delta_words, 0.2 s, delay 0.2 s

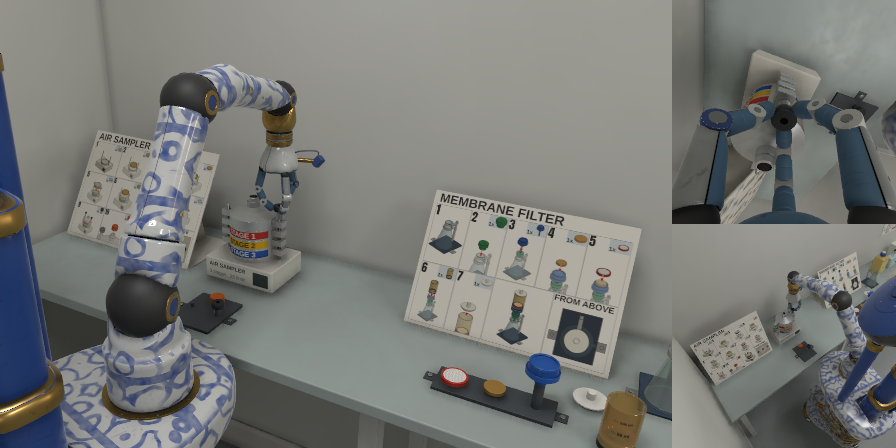R -111 525 1327, 0 100 1, -60 1 -80, 22, tips 0 -19 146, 16 9 146, -17 10 145. Base. Camera 724, 2 39 92, 100 -4 0

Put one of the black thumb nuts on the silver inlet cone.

R down 3 tipaway 0 close 15t500511495i487492494m514492493 B500500500
